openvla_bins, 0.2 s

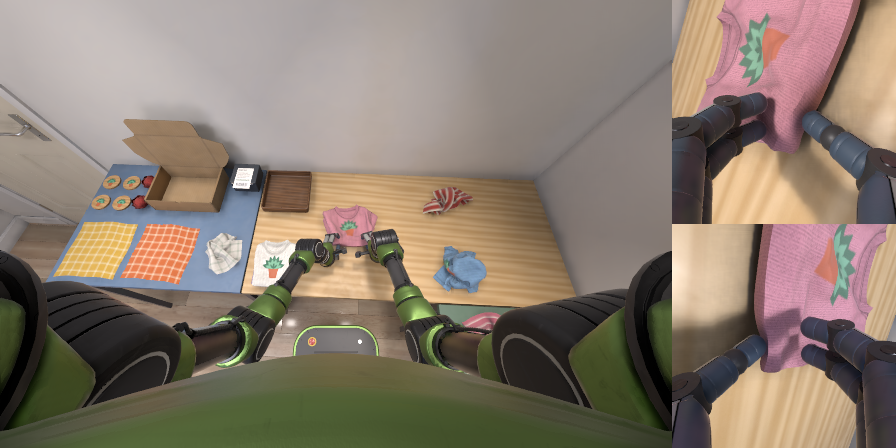R 130 77 1064, -20 -21 96, -24 -94 -25, 26, tips 0 -22 145, 12 21 146, -12 20 147. L 3 78 1064, 33 -33 89, 24 94 25, 26, tips 0 23 146, 12 -21 147, -12 -20 147. Base. Head 0 63. Camera 1024, 0 -45 -89

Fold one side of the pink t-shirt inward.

128 128 127 128 128 128 49 128 129 128 128 127 128 128 127 128 128 129 127 128 128 128 50 128 126 128 128 129 128 128 128 128 128 128 128 128 128
